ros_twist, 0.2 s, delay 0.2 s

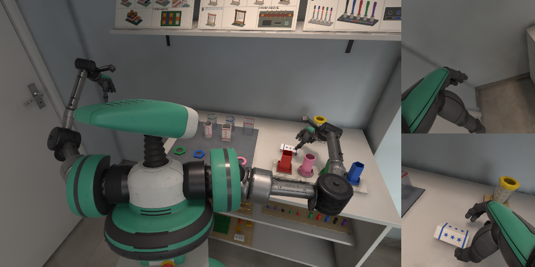R 476 -607 74, 20 40 -89, 89 -45 0, 66, tips 15 6 124, 24 88 126, 7 87 125, -10 40 66, -21 39 60. L 669 328 287, 0 0 -100, -100 0 0, 96, tips 15 12 123, 21 -106 124, 4 -106 125, -13 -107 122, -28 -104 102. Base. Camera -380 -150 784, 81 2 -59, -1 -100 -5

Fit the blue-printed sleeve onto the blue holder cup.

right_twist: {linear: {x: 0.011, y: 0.020, z: -0.081}, angular: {x: 0.00, y: 0.00, z: 0.00}}
right_gripper: {position: 0.066}
right_thumb: {thumb_x: 0.000, thumb_y: 0.000, thumb_z: 0.000}
right_index: {index_x: 0.000, index_y: 0.000, index_z: 0.000}
right_middle: {middle_x: 0.000, middle_y: 0.000, middle_z: 0.000}
right_ring: {ring_x: 0.000, ring_y: 0.000, ring_z: 0.000}
right_little: {little_x: 0.000, little_y: 0.000, little_z: 0.000}
left_twist: {linear: {x: 0.000, y: 0.000, z: 0.000}, angular: {x: 0.00, y: 0.00, z: 0.00}}
left_gripper: {position: 0.096}
left_thumb: {thumb_x: 0.000, thumb_y: 0.000, thumb_z: 0.000}
left_index: {index_x: 0.000, index_y: 0.000, index_z: 0.000}
left_middle: {middle_x: 0.000, middle_y: 0.000, middle_z: 0.000}
left_ring: {ring_x: 0.000, ring_y: 0.000, ring_z: 0.000}
left_little: {little_x: 0.000, little_y: 0.000, little_z: 0.000}
cmd_vel: {linear: {x: 0.000, y: 0.000}, angular: {z: 0.00}}
